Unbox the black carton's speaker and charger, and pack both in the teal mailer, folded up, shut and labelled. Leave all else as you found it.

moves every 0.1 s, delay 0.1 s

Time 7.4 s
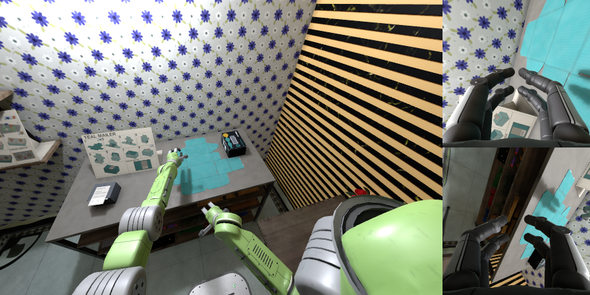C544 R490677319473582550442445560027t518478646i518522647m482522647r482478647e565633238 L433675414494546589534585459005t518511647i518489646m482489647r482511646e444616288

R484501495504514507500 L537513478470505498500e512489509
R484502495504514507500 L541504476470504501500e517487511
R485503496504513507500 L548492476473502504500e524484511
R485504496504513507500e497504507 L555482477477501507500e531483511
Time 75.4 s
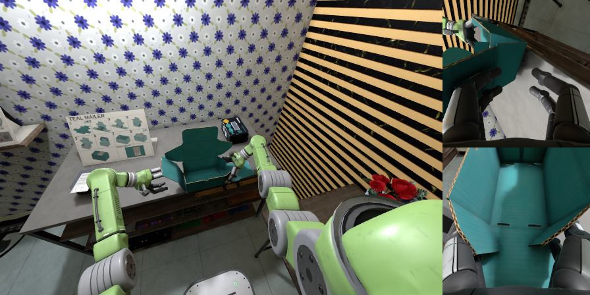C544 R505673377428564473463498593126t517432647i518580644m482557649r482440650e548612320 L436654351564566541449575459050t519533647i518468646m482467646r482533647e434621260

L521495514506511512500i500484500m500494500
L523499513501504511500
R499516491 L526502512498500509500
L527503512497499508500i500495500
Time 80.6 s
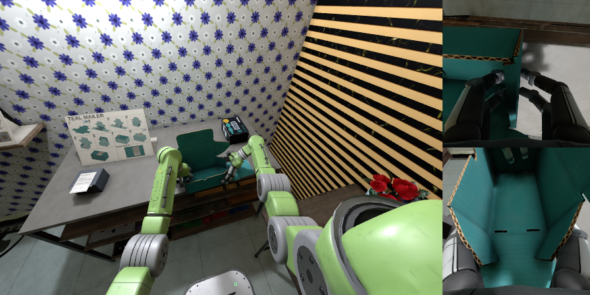C544 R501672377427564477470500595126t519427646i518575646m482567647r482430647e546613316 L452667363502596528405511470007t519512643i518490642m482490643r482511643e451622269

R499500497t500499500i500501500 L494497497502500494500t500494498m500515493r500488496
R499500497t500498500i500501499m500501500r500499500 L496498498t500493497i500510496m500518491r500487495
R498500498t500497500i500502499m500503500r500498500 L497498498501500497500t500491496i500513494m500521489r500484493
R499500498t500497500i500502499m500503500r500497500 Lt500490496i500514493m500523488r500483492
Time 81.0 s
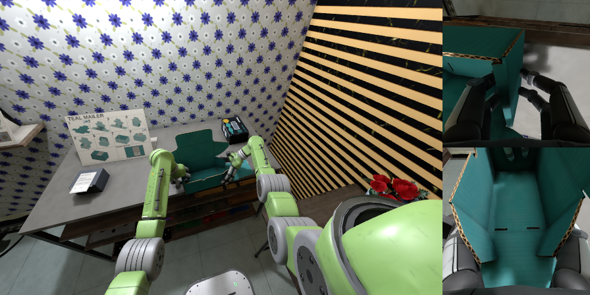C544 R501672376427565477470500595126t519427646i518576646m482567647r482430647e546613316 L450667362510595530406519470006t519511644i518490642m482490644r482510644e449623268

Rt500497499i500503498m500504500r500497499 Lt500489495i500515492m500524487r500482491
Rt500497499i500503498m500504500
Rt500498498i500503498 Li500515492
hold
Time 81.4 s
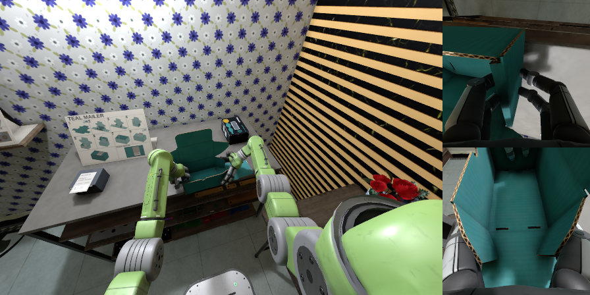C544 R501673376427565477470500595126t519423646i518579644m482571647r482427647e546613315 L450667362511595530407520471005t519511644i518490642m482490644r482510643e448623267

Rm500501500
R499499499
Rm500499500
Rt500500501
Rt500501501m500498500 L500497498
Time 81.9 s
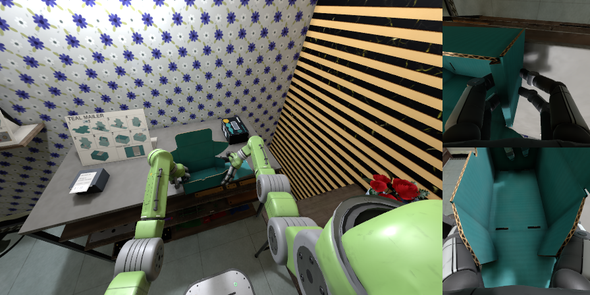C544 R501673376427565477470500595126t519422644i518581643m482573647r482426646e546613315 L450667362511595530407520470005t519511643i518490642m482490644r482510643e448623267

Ri500499500 L500497497
Ri500499501
hold
Li500516492m500524486r500482492
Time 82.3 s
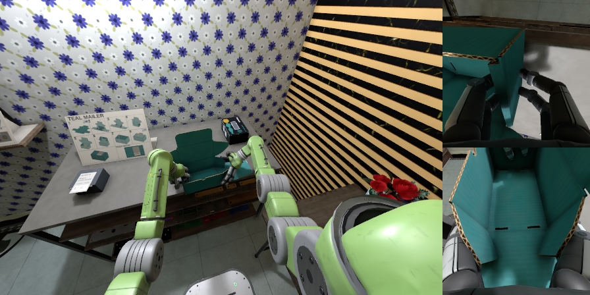C544 R501672376427564477470500595126t519422645i518581643m482572647r482426646e546613316 L450666362511595530407520470005t519511643i518490642m482490644r482510643e448623267

hold
Rm500499501 L500502499499500503500
Ri500499500 L500504499498500507500
L500506499498500508500t500492497i500514493m500522488r500485494
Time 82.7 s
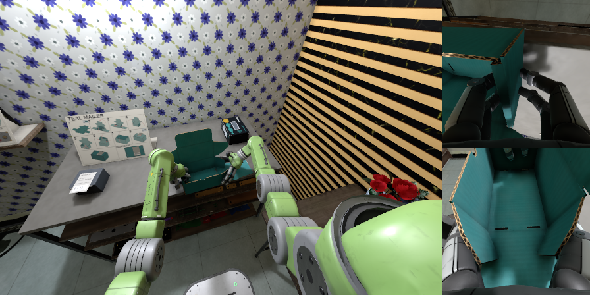C544 R501673376427565477470500595126t519422645i518580643m482572647r482426646e546613316 L450667362508595529406517470005t519511643i518491642m482491644r482510644e449622267

L500506499498500509500t500496499i500508496m500516492r500490496
Rm500498500 L500508499497500509500t500494498i500510495m500517491r500488495
L499510498496500508500t500492497i500512494m500519490r500484493
R499500500500500500500 L498513498497500506500t500490496i500514493m500520489r500481492
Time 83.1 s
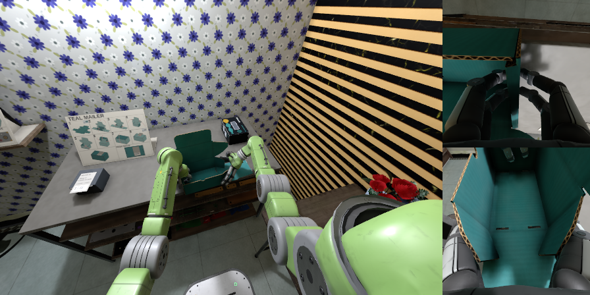C544 R500672376427564477470500595126t519422645i518580643m482572647r482426646e546613316 L450668363497596527405505470005t519512644i518491642m482492643r482512644e451622270

L497515498t500489495i500515492m500521488r500479490
Rm500501500 L496518497t500488494i500513494m500519490r500478489
L496520497m500519491
L496522497r500479490
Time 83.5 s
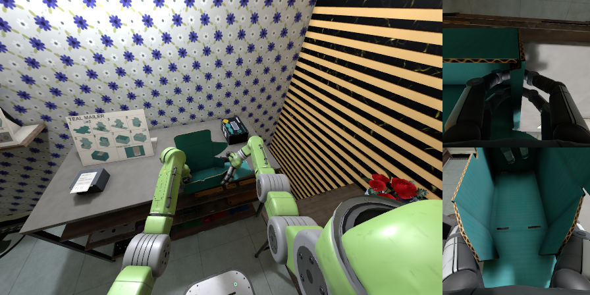C544 R500672377427564477470500595126t519423645i518580643m482571647r482426646e545613317 L449669364492596527405500470004t519510643i518491641m482492642r482511643e452622272

L496523497i500514495
L496524496
L496525496
L496523496
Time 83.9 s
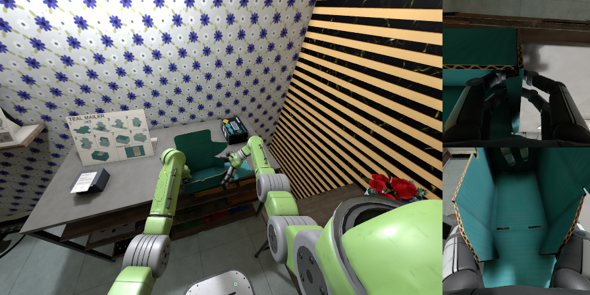C544 R500672377427564477470500595126t519422645i518580643m482571647r482426646e545613318 L449670364492596527405500470004t519509642i518490641m482491643r482510642e452623271

L496520496
hold
Rt500501501
hold
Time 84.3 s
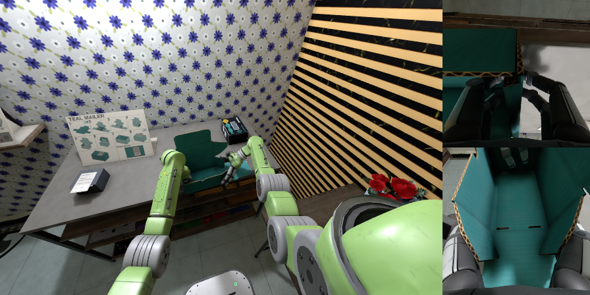C544 R500672377427564477470500595126t519422645i518580643m482571647r482426646e545613318 L449671364492596527405500470004t519509642i518489641m482491643r482510642e451623271

hold
L495520496
L495522496
Rt500503501i500496503r500503501 L496519496497500499500t500495498i500509497m500512495r500489496
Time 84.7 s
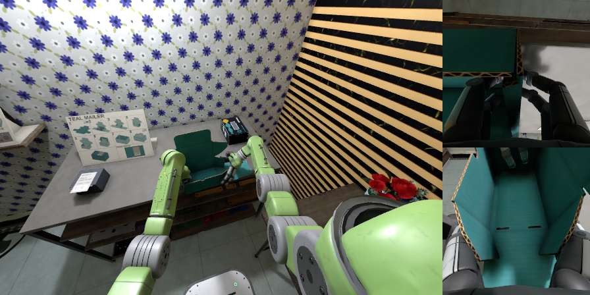C544 R500672377427564477470500595126t519423646i518580643m482571647r482426646e545613317 L448671364492596527405500470004t519509642i518489641m482491643r482510642e451623271

R499500501t500506502i500497502m500496501r500505502 L498511496497500498500t500499500i500501500m500502500r500499500
Rt500509503i500491504m500490503r500511504 L501502497498500498500t500501500i500499500m500500501r500501500
R500499501t500508503r500510503 L503494498499500497500t500502500i500499500m500499500r500501500
R501498499t500506501i500493502m500492502 L505485499t500502500i500499500r500501500
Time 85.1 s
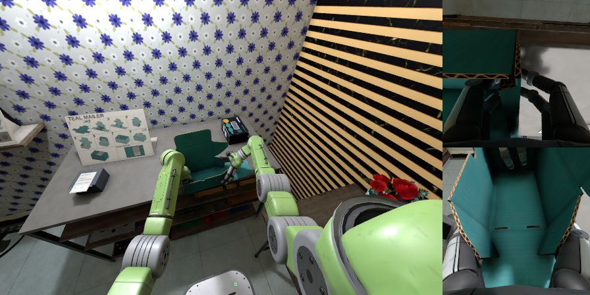C544 R501672377427564477470500595126t519428648i518575646m482568648r482432649e546613316 L450672362494597525405502470007t519511643i518488642m482489644r482512643e452623269

Rt500507502i500494502m500491502r500507501 L505482499501500498500
Rt500508501i500491503m500492501r500507501 L504487499m500500499
Rt500509502i500487504m500491501r500509501 L502493499500500499500t500498499
Rt500510501i500485504m500489501r500510501 L501497500500500499500t500497498
